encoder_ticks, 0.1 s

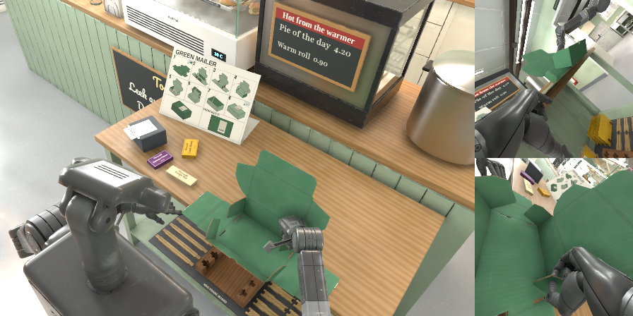R joints 43 28 -43 93 50 -62 -14, 540 -91 849, 16 1 -99, 61 79 10, 0, tips 17 33 108, 20 47 106, 7 45 63, -10 43 56, -22 42 50. L joints -4 44 -8 78 139 -52 -117, 417 313 744, 51 -46 -73, -37 64 -67, 71, tips 15 12 123, 16 -104 124, 7 -44 75, -10 -40 66, -21 -39 59. Torso joints 297. Base. Camera -140 -371 1896, 58 42 -70, 62 -78 5
2538,2371,1557,3111,2620,1337,1891,0,17,33,108,20,47,106,7,45,63,-10,43,56,-22,42,50,1999,2549,1957,2932,3627,1455,712,71,15,12,123,16,-104,124,7,-44,75,-10,-40,66,-21,-39,59,297,0,0,2048

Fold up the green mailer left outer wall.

2537,2371,1557,3110,2618,1341,1892,0,18,47,97,24,30,90,7,45,63,-10,43,56,-22,42,50,2021,2537,1935,2945,3604,1484,733,71,15,12,124,16,-105,124,7,-44,75,-10,-40,67,-21,-39,59,297,0,0,2048
